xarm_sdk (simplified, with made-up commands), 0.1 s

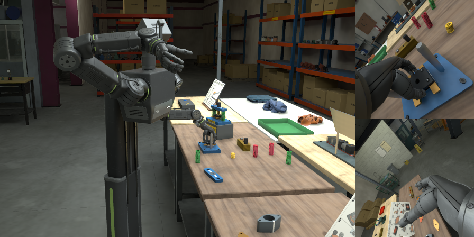R 380 -365 643, 96 14 -23, 6 -95 -30, 81, tips 13 -10 103, 18 89 104, 3 90 105, -11 90 102, -24 88 86. L 160 608 54, -1 2 -100, -86 -50 0, 45, tips 13 -10 105, 21 -68 105, 6 -68 105, -8 -36 47, -18 -35 43. Base. Camera 819 -1458 714, -38 90 -23, 92 39 0
right.set_servo_cartesian([380.0, -364.9, 642.6, -128.1, -67.7, -46.0])
right.set_gripper_position(850)
right.move_thumb(12.5, -10.4, 103.3)
right.move_index(17.8, 89.0, 104.3)
right.move_middle(3.3, 89.6, 105.3)
right.move_ring(-10.6, 89.9, 102.2)
right.move_little(-23.6, 87.9, 85.7)
left.set_servo_cartesian([160.1, 607.7, 54.3, -179.9, 1.1, -59.7])
left.set_gripper_position(478)
left.move_thumb(12.9, -9.8, 104.6)
left.move_index(20.5, -67.8, 105.4)
left.move_middle(5.6, -67.7, 105.1)
left.move_ring(-8.2, -36.1, 46.7)
left.move_little(-18.3, -35.2, 43.0)
base.move(0.0, 0.0, 0.0)

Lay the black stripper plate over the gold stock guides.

right.set_servo_cartesian([379.9, -365.0, 642.6, -128.2, -67.7, -45.9])
left.set_servo_cartesian([159.9, 607.9, 56.1, -179.9, 1.1, -59.7])
left.set_gripper_position(502)
left.move_thumb(12.9, -8.8, 104.6)
left.move_index(20.4, -69.1, 105.3)
left.move_middle(5.4, -69.0, 105.1)
left.move_ring(-8.3, -35.3, 47.1)
left.move_little(-18.1, -35.3, 43.2)
base.move(0.1, -0.1, 0.0)
